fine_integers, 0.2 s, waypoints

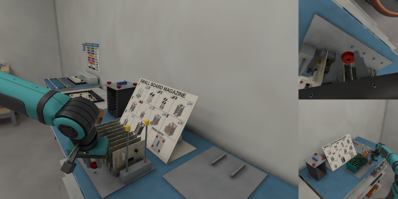R 361 -284 71, 28 24 -93, -66 75 0, 24. Base. Camera 120 -718 463, 72 61 -32, 66 -75 4
36064,-28436,7131,-9745,25991,1840,2436,0,0,0

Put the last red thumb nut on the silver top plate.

38254,-26710,11638,-10737,25821,1869,1529,0,0,0
